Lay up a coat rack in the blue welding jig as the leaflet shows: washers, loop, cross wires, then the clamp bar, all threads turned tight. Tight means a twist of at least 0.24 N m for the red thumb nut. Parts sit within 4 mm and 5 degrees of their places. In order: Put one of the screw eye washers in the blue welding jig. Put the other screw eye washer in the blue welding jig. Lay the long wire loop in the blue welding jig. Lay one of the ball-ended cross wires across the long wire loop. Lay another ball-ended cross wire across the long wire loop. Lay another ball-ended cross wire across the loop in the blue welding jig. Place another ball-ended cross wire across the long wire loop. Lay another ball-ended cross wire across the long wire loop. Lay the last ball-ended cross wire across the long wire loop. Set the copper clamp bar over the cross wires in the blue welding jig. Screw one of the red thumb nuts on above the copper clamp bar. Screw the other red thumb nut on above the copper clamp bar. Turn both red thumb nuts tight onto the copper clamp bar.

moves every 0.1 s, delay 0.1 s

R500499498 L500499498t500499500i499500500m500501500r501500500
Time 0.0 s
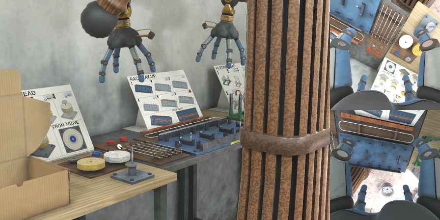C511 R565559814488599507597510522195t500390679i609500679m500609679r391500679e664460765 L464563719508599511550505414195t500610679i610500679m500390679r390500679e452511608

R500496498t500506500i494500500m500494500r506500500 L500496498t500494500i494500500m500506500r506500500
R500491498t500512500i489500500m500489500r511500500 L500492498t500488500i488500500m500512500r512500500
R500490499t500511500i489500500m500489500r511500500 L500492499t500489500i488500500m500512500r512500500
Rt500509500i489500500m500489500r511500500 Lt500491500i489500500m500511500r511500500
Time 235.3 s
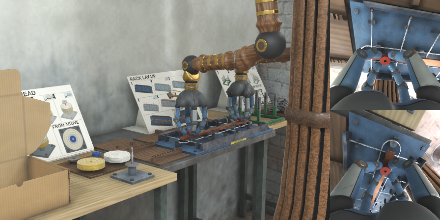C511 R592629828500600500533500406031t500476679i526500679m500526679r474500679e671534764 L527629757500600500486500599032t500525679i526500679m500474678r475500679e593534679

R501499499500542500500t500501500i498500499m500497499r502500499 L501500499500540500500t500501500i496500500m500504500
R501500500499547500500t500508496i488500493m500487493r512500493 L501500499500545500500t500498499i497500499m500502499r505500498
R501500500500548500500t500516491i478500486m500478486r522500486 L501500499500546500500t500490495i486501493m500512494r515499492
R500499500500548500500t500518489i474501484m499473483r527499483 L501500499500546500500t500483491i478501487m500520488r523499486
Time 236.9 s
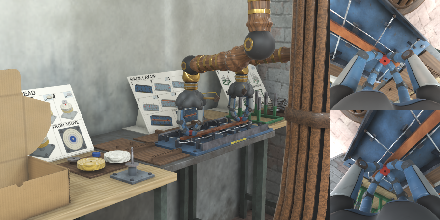C511 R592630827500600500439500579023t500479677i522499677m501522677r479501677e671534763 L527630757500600500555500417023t500521678i522499678m500478677r479500678e582533672

R501498500500548500500 L501498499500531501500
R501498500500548501500 L501498499500530501500
R501498500500546501500i476503485m497475484 L501498499500530500500
R501498500500539500500 L501498499500531500500i473504483
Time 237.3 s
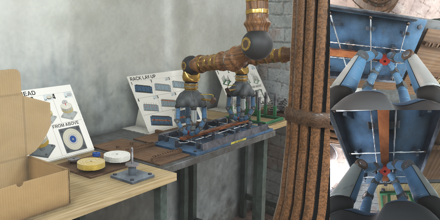C511 R592630827500600500507500600023t500478677i522499677m501521677r479501677e670534763 L527630757500600500511500401023t500521678i522499678m500478677r479500678e580533671

R501498500500533500500 L502498499500532500500e490500496
R501498500500532500500 L502498499500532500500
R501497500500532500500 L501498499500533500500
R501497500501531500500 L501498499500533501500
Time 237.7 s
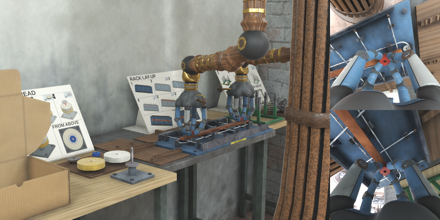C511 R592630827500600500556500583023t500479677i521499677m501521677r478501677e670534764 L527630757500600500463500407023t500521678i522499678m499478677r479501678e576533669

R501498500501531500500 L502498499500533501500
R501498500500532501500 L501498499500533500500
R501497500500532501500 L501498499500533500500i474505483m503523486r527498483
R501498500500531500500i476504486r524497486 L501498499500533500500
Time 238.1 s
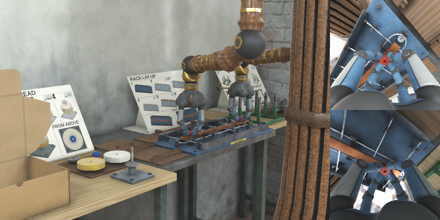C511 R592630827500600500588500548023t500479677i521499677m502521677r479501677e670534763 L527630757500600500423500437023t500521678i522498678m499478677r479501678e573532667

R501498500500531500500 L501498499500533500500
R501497500500532500500 L501498499500533500500t500482489i473507483m504524486r527497483
R501498500500530500500i476505485m495475484r524495485 L501498499500530500500
R501498501501522500500 L501498499500522500500r528496482
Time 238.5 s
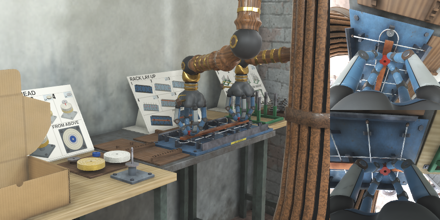C511 R592630827500600500600500503023t500479677i522498677m503522677r479503677e670534763 L527630757500600500402500481023t500521678i521498678m498478677r479502679e569532666

R501497501501514500500i475507485m492475485r523494486 L501498499500515500500i473508483m505524485
R501498501500511500500 L501498499500512500500m506524485r528495482
R501498501500511501500 L501498499500512501500
R501498501500512501500i475508485m492475484r524493486 L501498499500512501500i474510483m507524485r528494482
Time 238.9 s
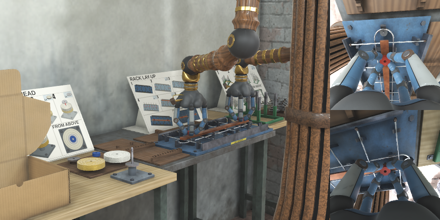C511 R591630827500600500598500482023t500479677i522498677m503522678r479503677e670534763 L527630757500600500400500503023t500521678i521498678m497478677r478502679e567531665

R501499500500497500500 L501499500500497500500
Ri475509485m491475484r523492486
hold
hold
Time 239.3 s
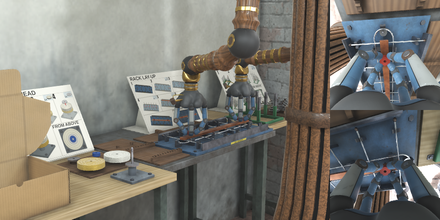C511 R591630827500600500599500483023t500479677i522499677m502522677r479502677e670534763 L527630757500600500400500502023t500521678i521499678m499478677r479501678e567531665

hold
L501498499500500500500t500488494i482504490m504516492r519496490
L501498499500499500500t500497499i495502498m501504498r505499498
L501498499500498500500t500501500i501500500m500499500r499500500
Ri476508485r524492485 L501497499500495500500t500501500i501500500m500499500r499500500
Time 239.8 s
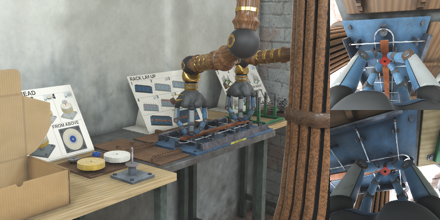C511 R591630827500600500599500483023t500479677i522499677m502522678r479502677e670534763 L527630757500600500400500500025t500522679i522499678m499477678r478501679e567531665

L501498500500487500500t500502499i502500499m500499499r499500499
L501498500500478500500t500502499i502500499m500498499r499500499
L501499499500466500500t500506500i506501500m500494500r494500500
Rt501516490i476509485m491475484 L502499500500456500500m501493501r492500500
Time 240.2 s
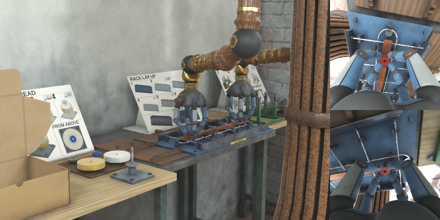C511 R591630827500600500599500483023t500479677i522499677m502522678r479501677e670534763 L527629757500600500403500474030t500525678i525499678m499475677r475501679e569532665

L501499500500452500500m501495501
L501499500500452500500m501499501r497499500
L501499500500452500500t500501500r500499500
L501499500500452500500
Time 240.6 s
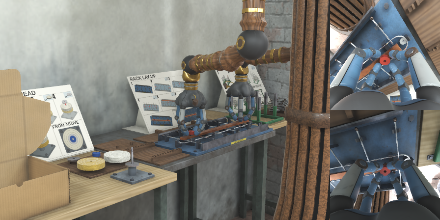C511 R591630827500600500599500484023t500479677i522499677m502522678r479501677e670534763 L527629757500600501445500417040t500530679i530500678m500469679r469500679e575533668

L501499500500452500500r501500500
L501499500500452499500
L501499500500452499500
L501499499500456500500
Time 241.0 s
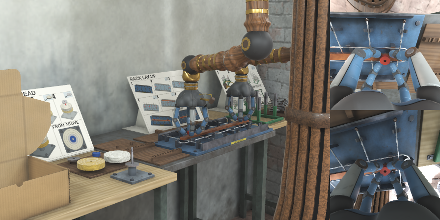C511 R591630827500600500599500484023t500479677i522499677m502522678r479501677e670534763 L527629757500600501516501401040t500530679i530500678m500470679r469500679e580533670

L501500499500473500500
L501500499500490500500
Rt501516491i476510485r524491485
hold
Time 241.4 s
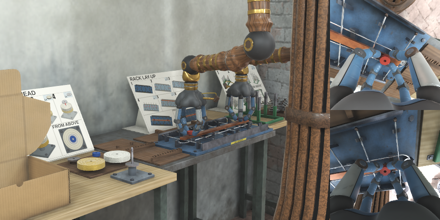C511 R591630827500600500599500484023t500479677i522499677m502522678r479501677e670534763 L527629757500600501548500412040t500530679i530500678m500470679r470500679e582533672

R501499499500504500500 L501499500500501500500t500498500i498500500m500503500r502500500
R501499499500517500500 L501499499500503500500t500492500i493500500m500505500r508500500
R501499500500527500500 L501499499499505500500t500496500i496500500m500505500r505500500
R501499500500521500500t501516491m490475484 L502499499499510500500t500495500i496500500m500505500r505500500
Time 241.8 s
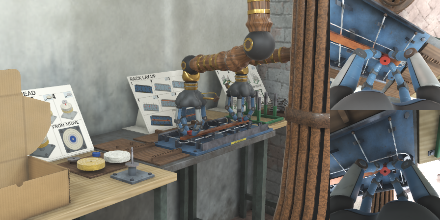C511 R591630827500600500595500469023t500479677i522499677m502522678r479501677e670534763 L527629757500600500545500411033t500526679i527500679m500473679r473500679e582533672

L501499500500517500500t500496500i495500500m500505500r505500500
L501499499500524500500m500501500
L501500499500529500500t500494497i491500496m500510495r510500495
L501500500500524500500t500488492i481501488m501521487r519500488e493499496
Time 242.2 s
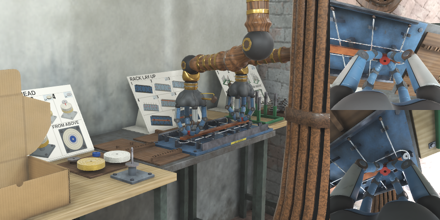C511 R591630827500600500591500459024t500479677i522499677m502522678r479502677e670534763 L528629757500600500517500402027t500522679i523499679m499476680r477501680e581533671

Rt501517491i475512485m489475484r524489485 L501499500500515500500t500486491i478502486m501525485r523498485
L501499500500511500500m503524486r523496486
L501498499501511500500t500485491i477504486m504526485r525495485
Rt501516491m488474484 L501498499501512500500t500484490i477505485m505526484r525493484
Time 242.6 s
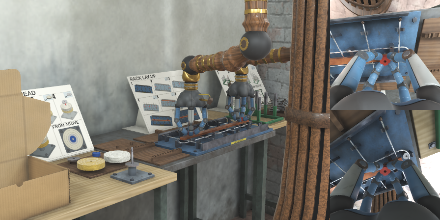C511 R591630827500600500591500459023t500479677i522499677m502522678r479501677e670534763 L528630757500600500493500400023t500521677i521497677m497478678r478504678e578533670

Rt501516490 L501498500500512500500i477506485m507526484
L500498500500511501500i478508486r526491484
Rt501517490i475512484 L500498500500512501500i478509486m510526484r526490484
Rt501516490 L500497500500512500500
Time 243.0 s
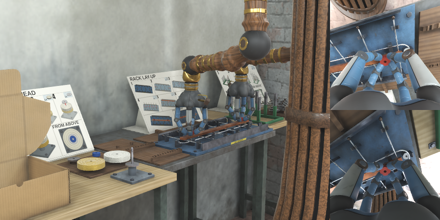C511 R591630827500600500591500459023t500479677i522499677m502522678r479501677e670534763 L528630757500600500477500403023t500521677i520496677m495478678r478505678e578533669

Rt501516491 L500497500500512500500i478510486m511526484r526488484
Rt501516491r524488485 L500498500500512500500
Rt501516491 L500498500500513500500i478512486m512526484r526487483
Rt501516490i475513484 L500497500500513500500
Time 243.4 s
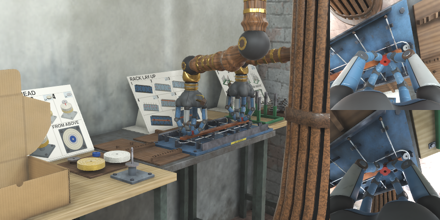C511 R591630827500600500591500459023t500479677i522499677m502522678r479501677e670534763 L528630757500600500462500408023t500521677i520496677m495478678r478504678e577533669

Rt501517490m487474483 L501498500500513500500t499485491i478513486m513526484r526486483
Rt501516490 L501498500500513500500
Rt501516490 L501497500500513500500t499484491i478514485m514526483r526484483
R501499499500500500500t501516491 L501499500500496500500
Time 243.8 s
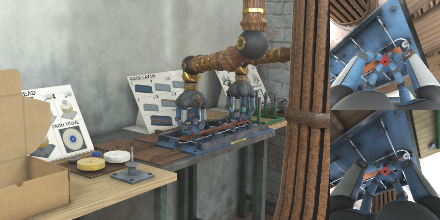C511 R591630827500600500591500459023t500479677i522499677m501522678r479501677e670534763 L528630757500600500447500415023t500521677i520496677m495478678r478504678e576533669

Rt501516491 Lt499484491i478515485m515527483r526483483
Rt501516491
Rt501516491 L502499499t499484491m512526484
Rt501516490
Rt501509495i485505492m496485492r514496493
R501498500500501500500t500501500i498501500m499498500r501499500 Lt499484491i476514485m513526484r525483484
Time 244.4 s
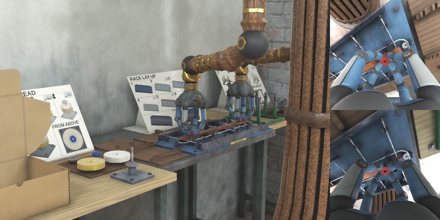C511 R591630827500600500592500461024t500479677i522500677m501522678r479501677e670534763 L527630757500600500453500412023t500521677i521498677m498478678r478502677e576533669

R501498500500499500500t500499500i501500500m500501500r499500500 Lt499484491
R501498500500498500500t500499500i501501500m499501500r499499500 Lt499484491i476515485
R501498499500493500500t500498499i502501499m499501499r499499499 Lt499484491
R501498499500484501500t500498499i502501499m499502499r498499499 Lt499484491m514526484
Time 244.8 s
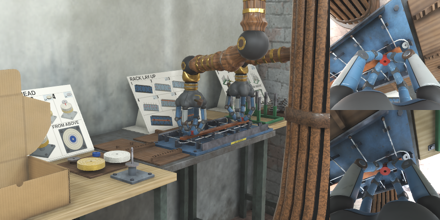C511 R591630827501600500593499464028t500476678i524499678m502524679r476502678e670534764 L527630757500600500453500412023t500521677i521498677m498478678r478502678e576533669

R501499499500474501500t500497500i503500499m499503499r497499499 Lt499484490i476515484r525484483
R502499500500463500500 Lt499484490
R502499500500456500500m500502500 Lt499484490
R501500500500454500500t500498501i502500501m500502501r497500501 Lt499484491i476516484
